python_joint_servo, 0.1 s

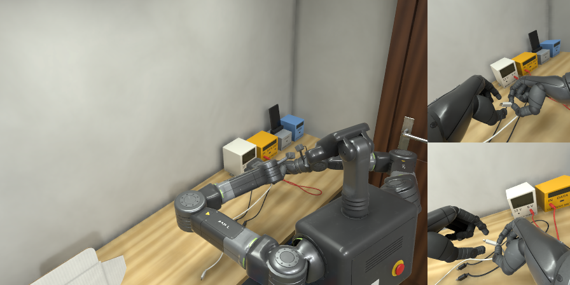R joints 69 59 -68 116 61 -31 88, 521 -99 102, 4 85 -53, 100 -7 -4, 0, tips 17 37 106, 19 53 108, 7 44 63, -10 43 56, -22 42 51. L joints 100 19 -89 112 39 -76 103, 516 -77 140, 24 -35 -91, -96 2 -27, 12, tips 15 -27 125, 15 -65 125, 6 -43 74, -10 -40 66, -22 -39 60. Torso joints 209. Base. Camera -401 651 1012, 74 -43 -52, -53 -84 -7
right.servo_j([1.211, 1.036, -1.192, 2.028, 1.067, -0.546, 1.542])
right.gripper.move(0.000)
right.move_thumb(0.017, 0.037, 0.106)
right.move_index(0.019, 0.053, 0.108)
right.move_middle(0.007, 0.044, 0.063)
right.move_ring(-0.010, 0.043, 0.056)
right.move_little(-0.022, 0.042, 0.051)
left.servo_j([1.747, 0.329, -1.552, 1.950, 0.677, -1.331, 1.795])
left.gripper.move(0.012)
left.move_thumb(0.015, -0.027, 0.125)
left.move_index(0.015, -0.065, 0.125)
left.move_middle(0.006, -0.043, 0.074)
left.move_ring(-0.010, -0.040, 0.066)
left.move_little(-0.022, -0.039, 0.060)
torso.move(0.209)
base.move(0.000, 0.000, 0.000)

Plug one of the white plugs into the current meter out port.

right.servo_j([1.210, 1.036, -1.193, 2.027, 1.068, -0.544, 1.540])
right.move_thumb(0.018, 0.043, 0.102)
right.move_index(0.020, 0.046, 0.103)
right.move_middle(0.007, 0.045, 0.063)
right.move_little(-0.021, 0.041, 0.052)
left.servo_j([1.726, 0.317, -1.566, 1.935, 0.648, -1.320, 1.803])
left.gripper.move(0.009)
left.move_thumb(0.015, -0.030, 0.124)
left.move_index(0.015, -0.063, 0.125)
left.move_little(-0.021, -0.039, 0.060)
